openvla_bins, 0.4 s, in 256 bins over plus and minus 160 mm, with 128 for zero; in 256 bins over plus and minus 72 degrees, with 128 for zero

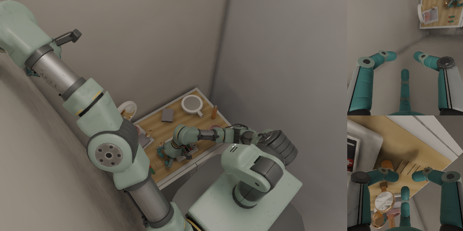R -42 226 1284, -37 60 71, -75 25 -60, 28, tips 0 -22 132, 19 11 133, -19 11 133. L -314 -129 660, -12 9 99, 84 54 5, 40, tips 0 28 147, 24 -14 146, -24 -14 147. Base. Camera 1265, -2 -52 -86

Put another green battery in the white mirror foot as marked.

86 158 126 139 153 112 51 128 128 128 128 128 128 128 128 128 127 129 128 128 128 128 72 128 128 128 128 128 128 128 128 128 128 128 128
